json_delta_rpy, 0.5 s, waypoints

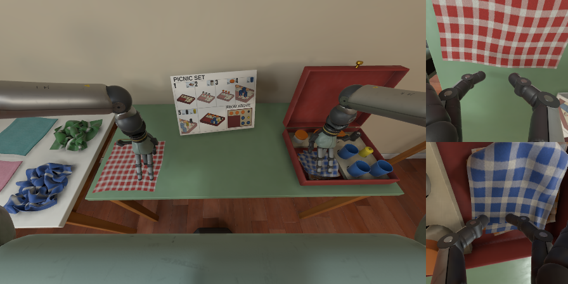R 503 -477 41, -13 -1 -99, -99 1 13, 26, tips 0 -22 145, 23 103 129, 0 21 146, -23 102 129. L 464 266 82, -1 1 -100, 100 1 -1, 35, tips 0 27 145, 23 -102 129, 0 -25 147, -23 -102 129. Base. Head 0 54. Camera 128 -1 669, 58 0 -81, 0 -100 0

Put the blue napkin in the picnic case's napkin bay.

{"right": {"position": {"x": -1.3, "y": 2.8, "z": -8.1}, "rotation": {"roll": 0.0, "pitch": 0.0, "yaw": 1.5}, "thumb": {"thumb_x": 0.0, "thumb_y": -0.5, "thumb_z": 0.0}, "index": {"index_x": 0.0, "index_y": -0.2, "index_z": 0.2}, "middle": {"middle_x": 0.0, "middle_y": 0.4, "middle_z": 0.1}, "ring": {"ring_x": 0.0, "ring_y": 0.1, "ring_z": -0.2}}, "left": {"position": {"x": 0.1, "y": 0.0, "z": 0.0}, "thumb": {"thumb_x": 0.0, "thumb_y": 0.4, "thumb_z": -0.3}, "index": {"index_x": 0.0, "index_y": -0.3, "index_z": -0.3}, "middle": {"middle_x": 0.0, "middle_y": -0.1, "middle_z": -0.1}, "ring": {"ring_x": 0.0, "ring_y": -0.4, "ring_z": -0.3}}, "base": {"forward": 0.0, "left": -0.2, "turn_left": 0.0}}
